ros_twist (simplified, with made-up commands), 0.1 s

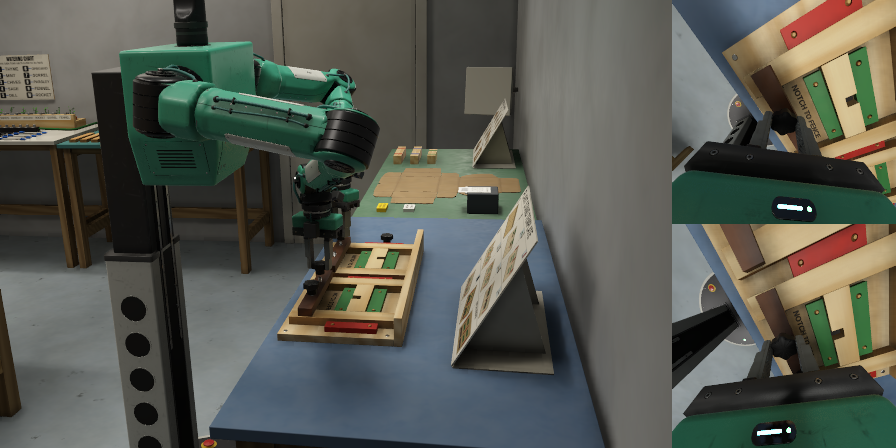R 331 -20 98, 1 0 -100, 98 -21 1, 34. L 334 254 95, 0 0 -100, 79 -62 0, 34. Base. Camera 679 -1617 681, -18 94 -29, 98 18 -3

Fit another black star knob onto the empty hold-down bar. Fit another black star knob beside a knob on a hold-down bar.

right_twist: {linear: {x: 0.001, y: -0.004, z: -0.021}, angular: {x: 0.00, y: 0.00, z: 0.00}}
right_gripper: {position: 0.022}
left_twist: {linear: {x: -0.003, y: 0.000, z: -0.017}, angular: {x: 0.00, y: 0.00, z: 0.00}}
left_gripper: {position: 0.022}
cmd_vel: {linear: {x: 0.000, y: 0.000}, angular: {z: 0.00}}
